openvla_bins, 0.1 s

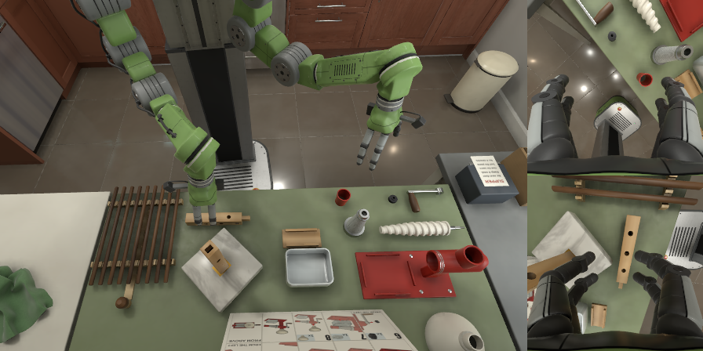R -163 96 773, -10 60 80, -16 -80 58, 55, tips 18 -36 147, 18 35 146, -18 36 146, -18 -36 146. L 329 -83 786, 16 61 78, -63 67 -40, 126, tips 18 74 147, 18 -74 147, -18 -74 147, -18 74 147. Base. Camera 854, -2 -50 -86

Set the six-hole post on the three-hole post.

123 128 134 133 141 128 112 128 128 128 128 128 128 128 128 128 128 128 128 128 128 128 128 128 128 255 128 128 128 128 128 128 128 128 128 128 128 128 128 128 128
